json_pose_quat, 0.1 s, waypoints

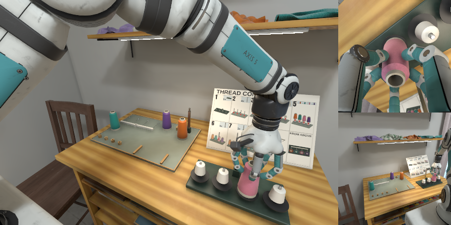R 526 -402 134, -1 1 -100, 100 0 -1, 43, tips 0 -29 147, 30 -9 147, 18 24 147, -17 23 147, -26 -9 148. Base. Camera 106 -348 490, 80 42 -42, 45 -89 -3
{"arm": {"position": [0.526, -0.402, 0.134], "rotation": [0.007, -0.708, -0.706, 0.003], "gripper": 0.043, "thumb": [0.000, -0.029, 0.147], "index": [0.030, -0.009, 0.147], "middle": [0.018, 0.024, 0.147], "ring": [-0.017, 0.023, 0.147], "little": [-0.026, -0.009, 0.148]}, "base": [0.000, 0.000, 0.000]}

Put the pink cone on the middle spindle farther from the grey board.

{"arm": {"position": [0.526, -0.402, 0.163], "rotation": [0.002, -0.708, -0.706, 0.001], "gripper": 0.061, "thumb": [0.000, -0.039, 0.147], "index": [0.039, -0.013, 0.146], "middle": [0.024, 0.033, 0.147], "ring": [-0.023, 0.031, 0.147], "little": [-0.037, -0.013, 0.147]}}
